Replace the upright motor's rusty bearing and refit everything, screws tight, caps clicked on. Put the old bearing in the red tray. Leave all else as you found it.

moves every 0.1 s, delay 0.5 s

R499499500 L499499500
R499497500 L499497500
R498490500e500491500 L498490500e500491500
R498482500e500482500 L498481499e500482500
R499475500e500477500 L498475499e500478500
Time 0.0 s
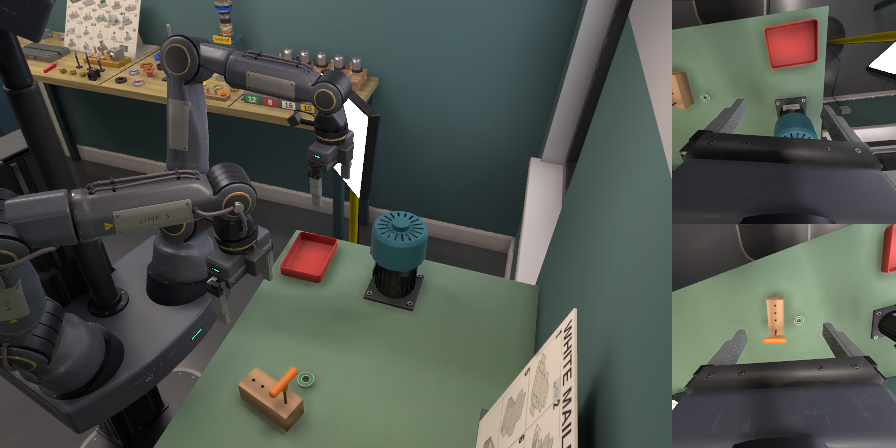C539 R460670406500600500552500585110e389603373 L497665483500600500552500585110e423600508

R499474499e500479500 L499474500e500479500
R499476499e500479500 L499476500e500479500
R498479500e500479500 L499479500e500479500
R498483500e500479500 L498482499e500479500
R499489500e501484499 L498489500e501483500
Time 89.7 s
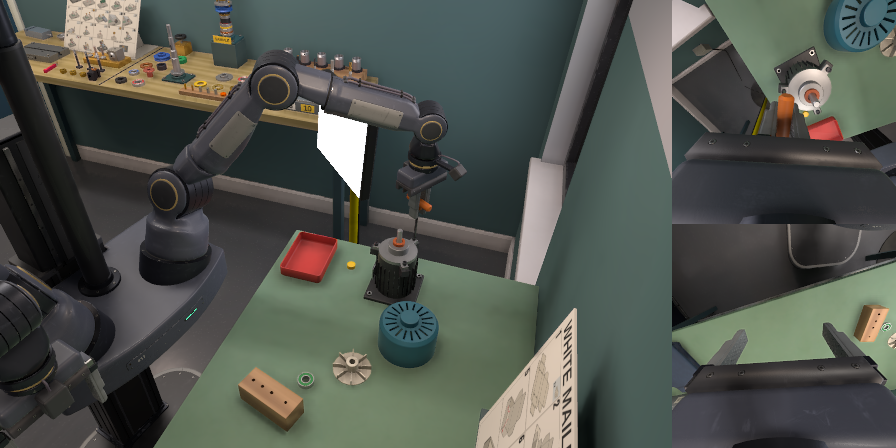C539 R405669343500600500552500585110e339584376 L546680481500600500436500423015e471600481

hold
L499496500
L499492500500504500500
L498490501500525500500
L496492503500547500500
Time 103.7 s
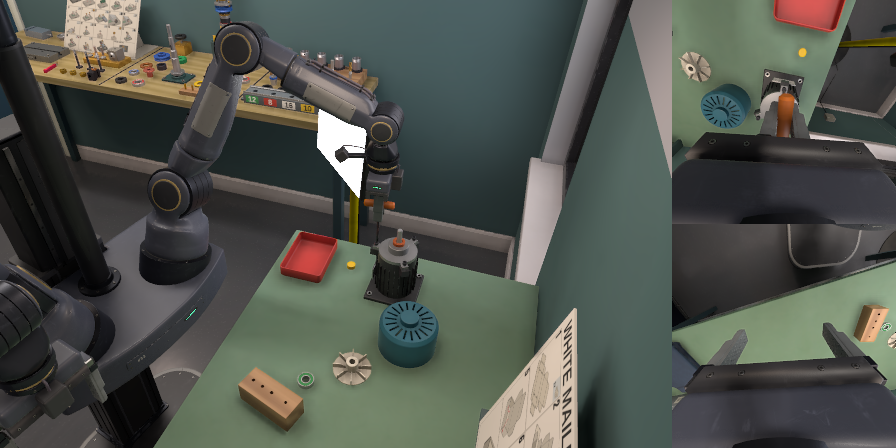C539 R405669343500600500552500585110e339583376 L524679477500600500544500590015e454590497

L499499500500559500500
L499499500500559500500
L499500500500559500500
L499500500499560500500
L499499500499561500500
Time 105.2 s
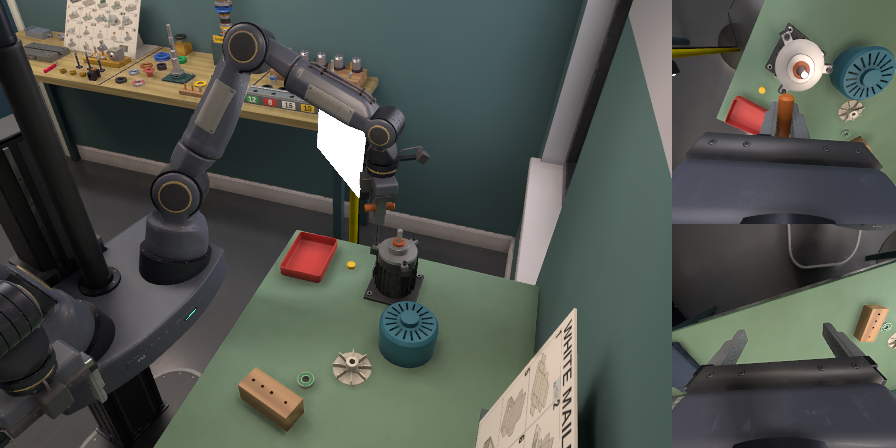C539 R405669343500600500552500585110e339583376 L524681477500600501515501401015e456593505

L499500500500439499500
L499500500500439500500
L499500500499439500500
L499500500500439499500
L499500500500441499500
L500500500500440500500
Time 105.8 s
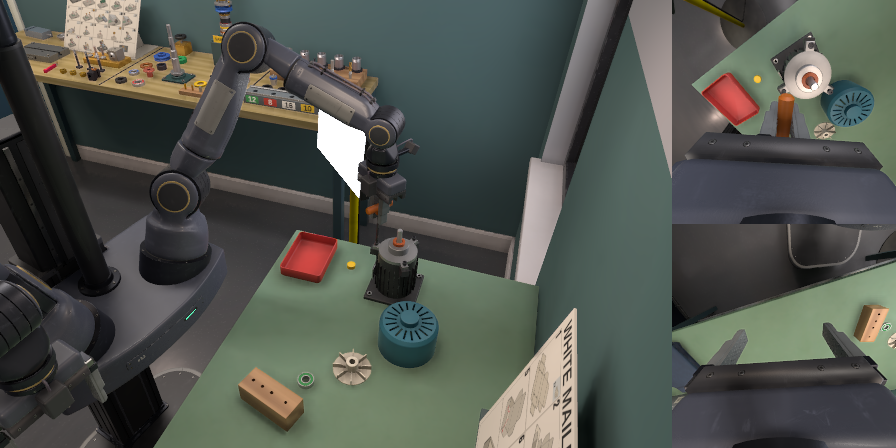C539 R405669343500600500552500585110e339583376 L523681477500600501573501432015e456592502

L500500500499440500500
L500500500500441499500
L500500500500441499500
L500500500500439499500
L500500500500441499500
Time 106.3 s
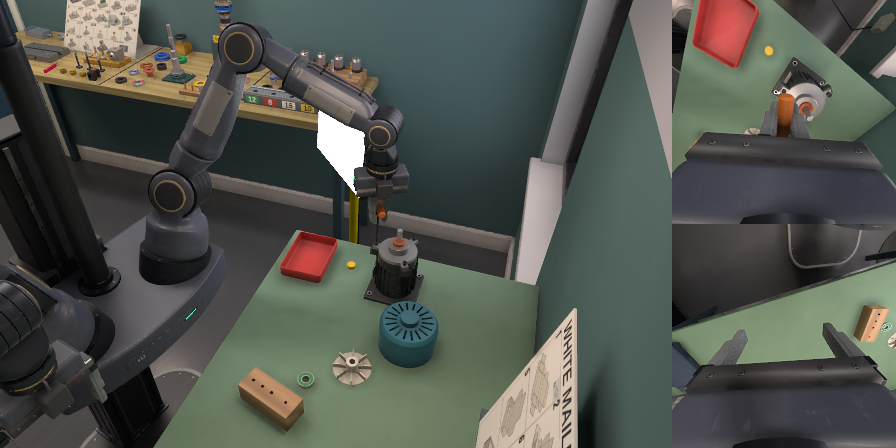C539 R405669343500600500552500585110e339583376 L523681477500600501597500526015e455591500

L500500500500441499500
L500500500500441499500
L500500500500440499500
L500500500500440499500
L500500500500440499500
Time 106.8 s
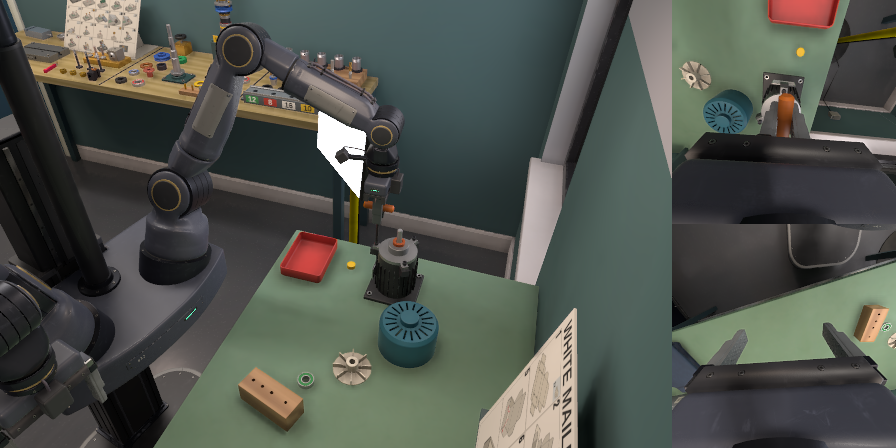C539 R405669343500600500552500585110e339583376 L523681477499600500508500600015e455590495

L500500501500441499500e499499496
L500500501500440499500
L500500501500440499500
L500500500500440499500
L500499500501445499500
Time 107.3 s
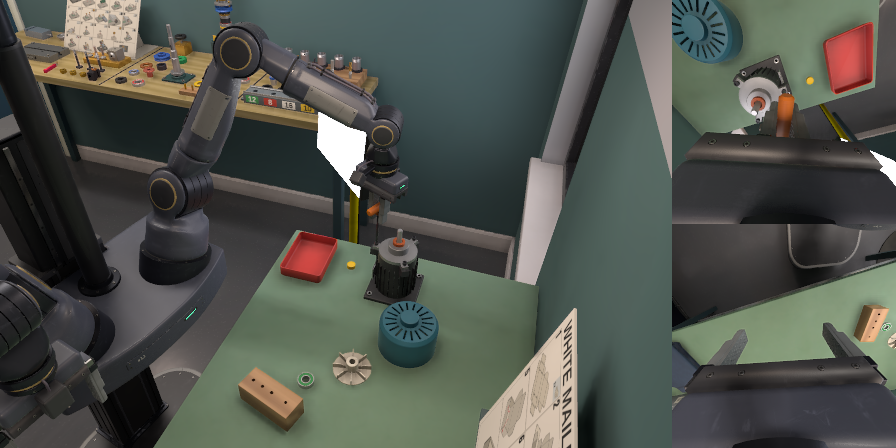C539 R405669343500600500552500585110e339583376 L523681477499600500415499553015e454589491

L499496500501466499500
L499493501500491499500
L499493501499522499500
L499497501499547500500
L499499500500559500500
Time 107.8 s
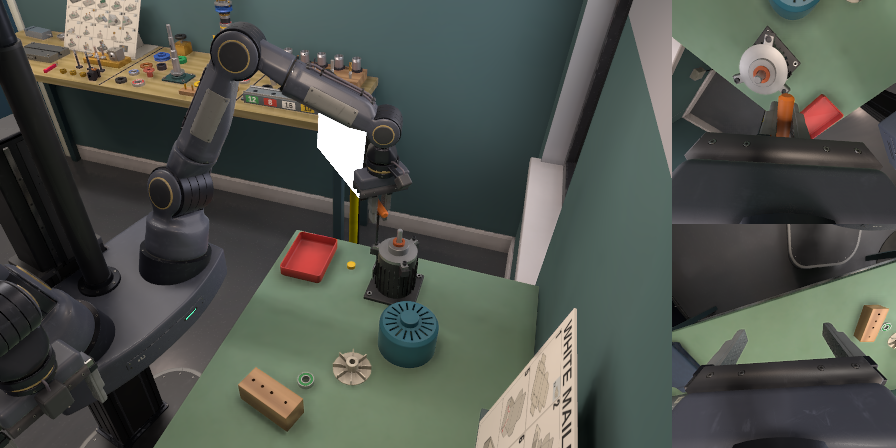C539 R405669343500600500552500585110e339583376 L523681477500600500415499448015e454588487

L499499500500560500500
L499499501500559500500
L499499501500559500500
L499499500500560500500
L499499500500560500500
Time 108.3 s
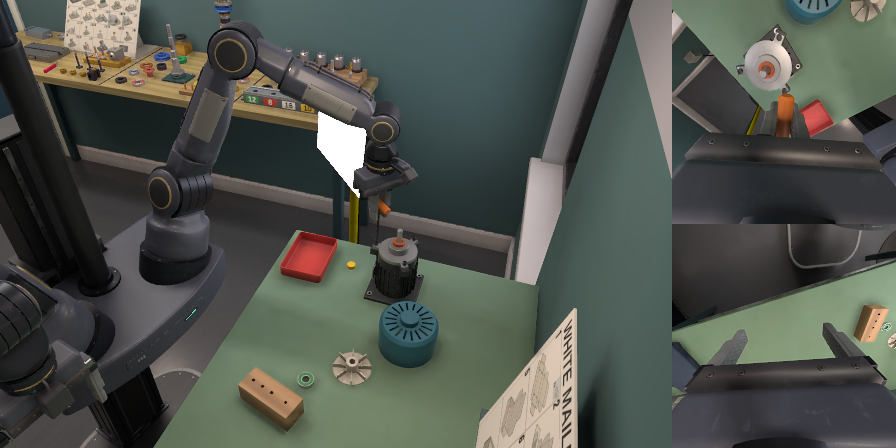C539 R405669343500600500552500585110e339584376 L524679477500600499404500472015e453588490

L499499500500560500500
L499499500500560500500
L499500500500561500500
L499500501500560500500
L499499501500560500500
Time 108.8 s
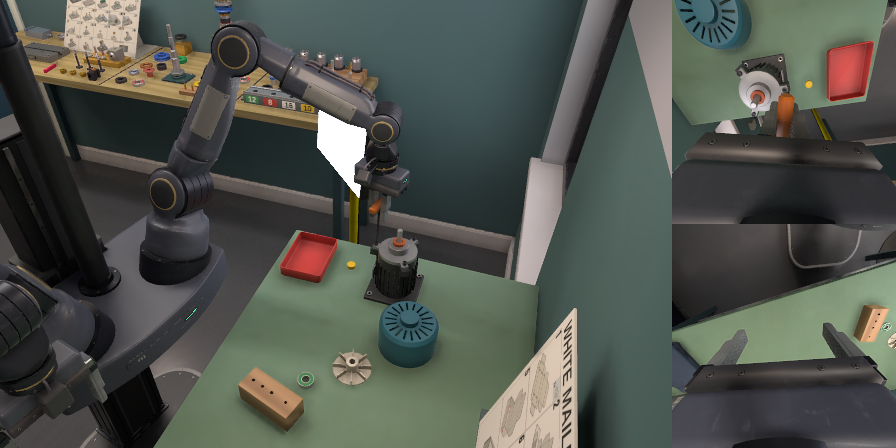C539 R405669343500600500552500585110e339583376 L524679477500600499431500572015e454589494

L499499501500560500500
L499499500500559500500
L499499500500560500500
L499499500500561500500
L499499500500561500500
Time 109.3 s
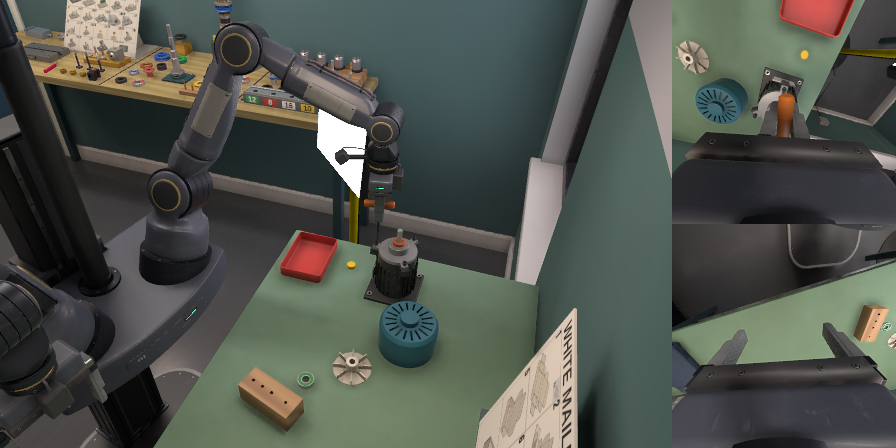C539 R405669343500600500552500585110e339583376 L524679477499600500536500593015e454590497

L498500500500560500500
L498500500500559500500
L499499501499560500500
L499499501499561500500
L499499500500559499500
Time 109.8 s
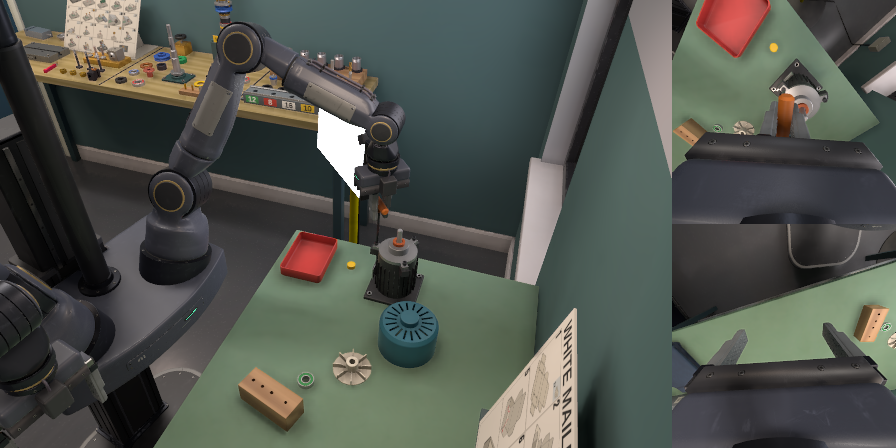C539 R405669343500600500552500585110e339583376 L524679477500600500598500522015e455591499

L499500500500556499500
L499502500500535500500
L499506500500512500500
L499505500500502500500
hold
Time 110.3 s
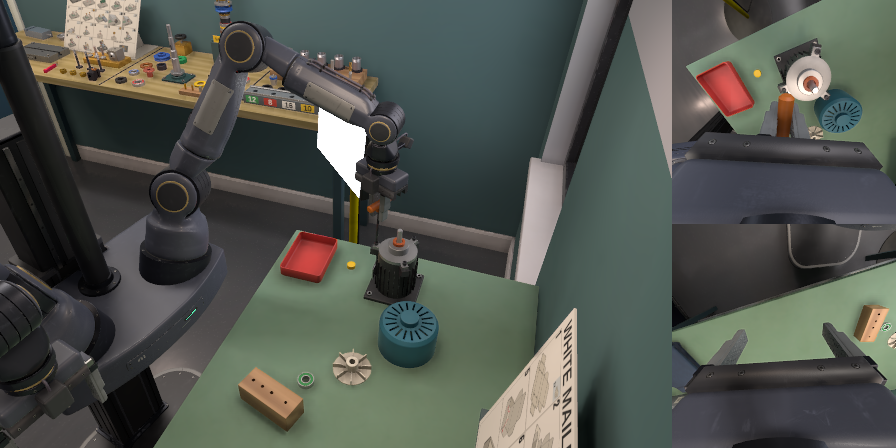C539 R405669343500600500552500585110e339583376 L523679477500600500553500415015e455592503

hold
L499500501500475500500
L499500501500451500500
L499500500500441500500
L499500500500439500500
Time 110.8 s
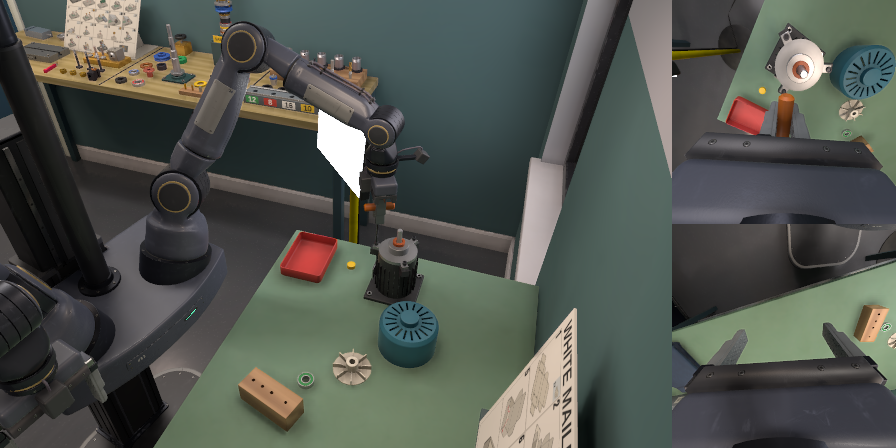C539 R405669343500600500552500585110e339583376 L524681477500600501513500401015e456593504

L499500500500439500500
L499500500500439500500
L499500500500440499500
L499500500500440499500
L500500500500438500500
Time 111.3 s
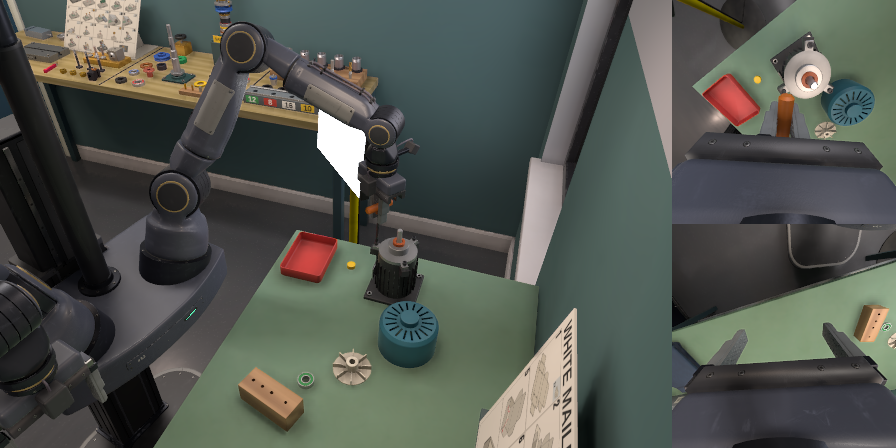C539 R405669343500600500552500585110e339583376 L524681477500600501572501431015e456592502

L500500500499440500500
L500500500500441499500
L500500500500440499500
L500500500500439499500
L500500500500441499500e499499497
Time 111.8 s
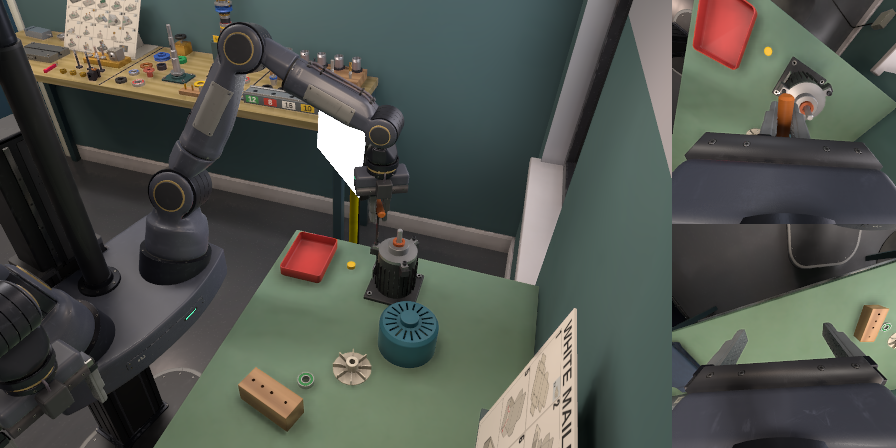C539 R405669343500600500552500585110e339583376 L523681477500600501594500535015e455591498

L500500500500441499500
L500500500500439499500
L500500500500439499500
L500500500500441499500
L500500500500441499500
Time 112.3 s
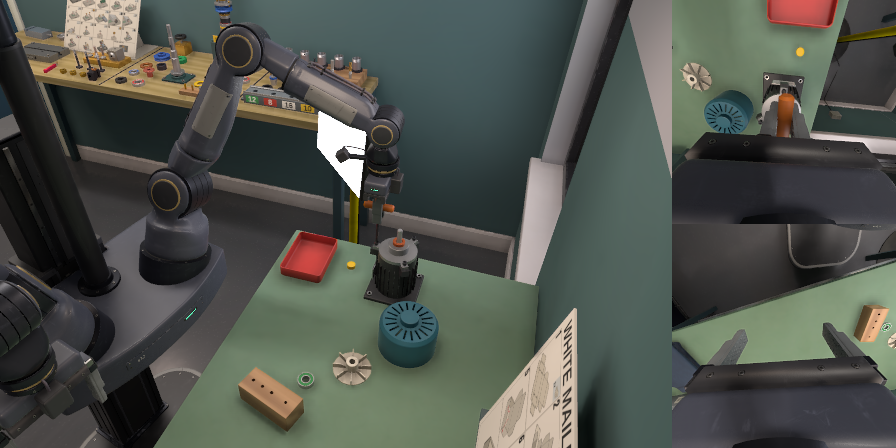C539 R405669343500600500552500585110e339583376 L523681477499600500521500598015e455590495

L500500501500440499500
L500500501500440499500
L500500501500440499500
L500500500501440499500
L500499500501443499500
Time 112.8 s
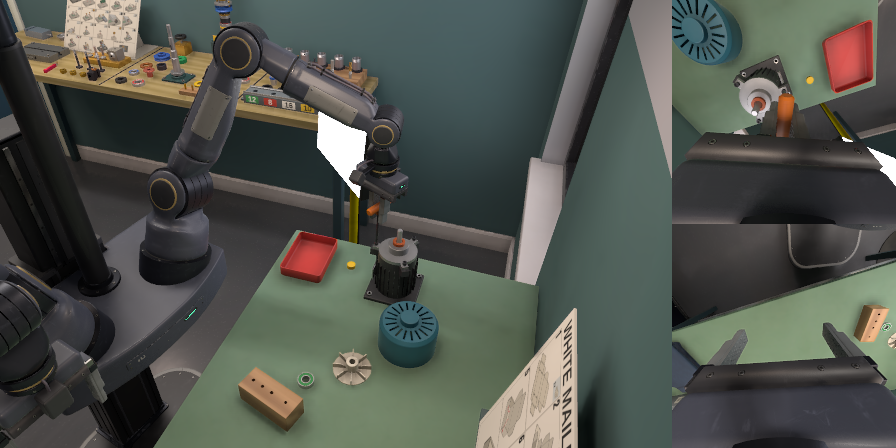C539 R405669343500600500552500585110e339584376 L523681477499600500416499554015e454589491

L500496501500465499500
L500493501500490499500
L499493501500522499500
L498496500500547500500
L499499500500558500500
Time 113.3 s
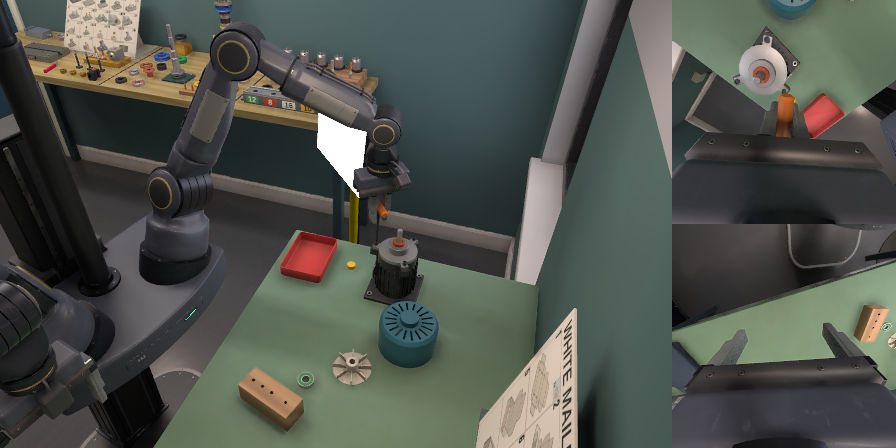C539 R405669343500600500552500585110e339584376 L523681477500600500414500450015e454588486

L500500500500561500500
L499499500500560500500
L499499501500560500500
L498499501500560500500
L499499501500560500500
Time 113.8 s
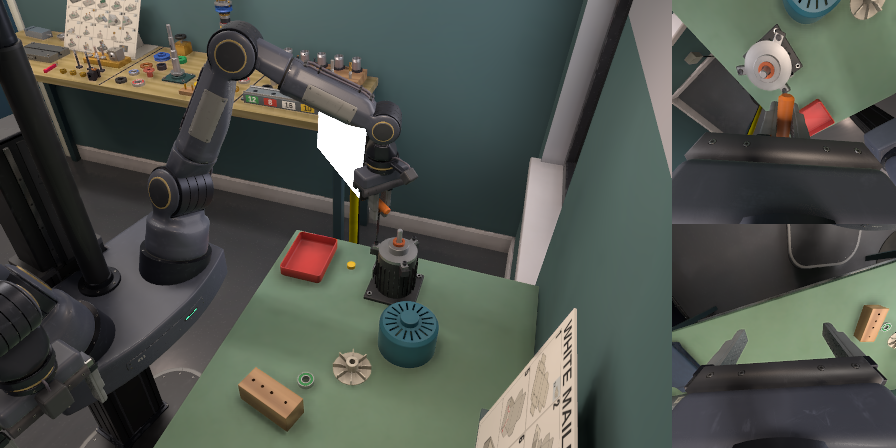C539 R405669343500600500552500585110e339584376 L523679477500600500408500461015e453588488

L499499500500561501500
L499499500500560501500
L499500500500560500500
L499499501500559500500
L499499500500559500500
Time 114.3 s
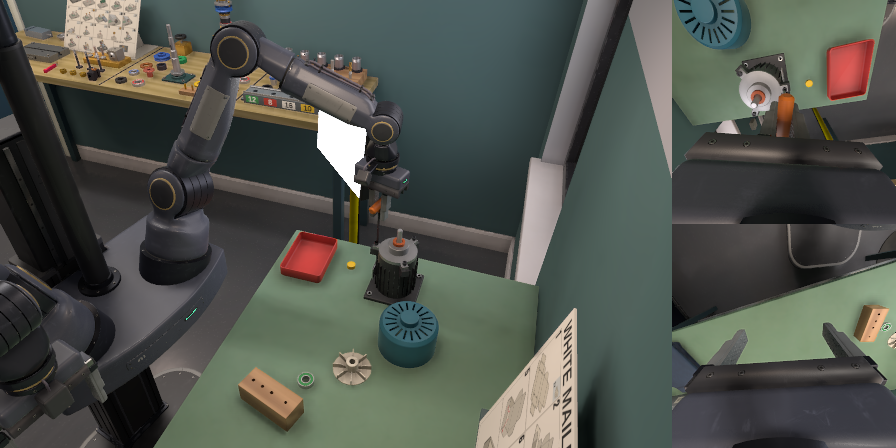C539 R405669343500600500552500585110e339584376 L524679477500600500433500574015e453589493

L499499500500560500500
L498500500500559500500
L498499500499560500500
L499499500499560500500
L500499501500559500500
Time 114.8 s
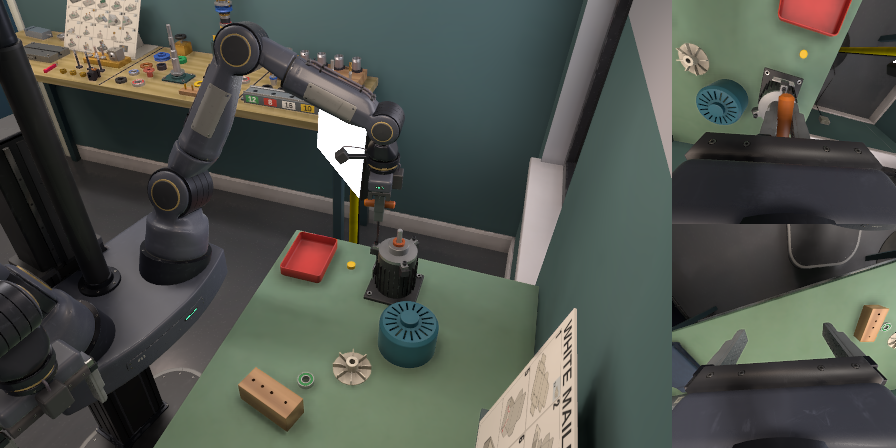C539 R405669343500600500552500585110e339584376 L524679477499600500537500593015e454590497

L499499501500560500500
L499499500500560500500
L499499500500559499500
L499499500500560499500
L499499500500560500500
